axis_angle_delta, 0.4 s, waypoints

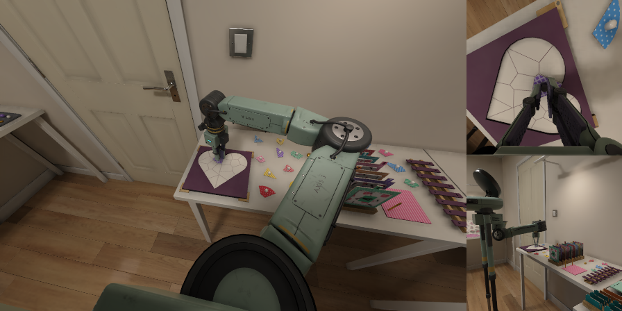R 671 155 34, 0 0 -100, 91 -41 0, 10. Base. Head 10 48. Camera 233 14 539, 66 12 -74, 17 -98 0

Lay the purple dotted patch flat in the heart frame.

position: 0.0 0.0 -0.1; rotation: -0.52 0.64 0.57 0.1; gripper: 2.2
base: 0.0 0.0 0.0
